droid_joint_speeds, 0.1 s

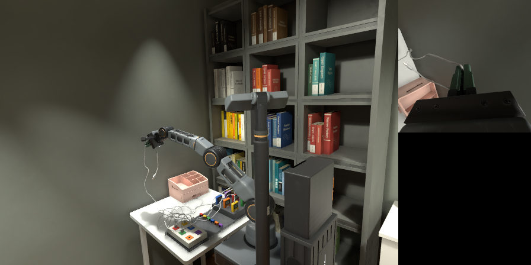R joints -13 40 37 0 40 -90, 758 161 452, 86 20 -46, 45 10 89, 3. Torso joints 400. Base. Camera -495 832 762, 74 -65 -18, -67 -74 -6

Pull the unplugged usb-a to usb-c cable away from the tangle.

[0.08, 0.22, -0.14, -0.01, 0.28, 0.03, 0.99, 0.000, 0.000, 0.000, 0.00]
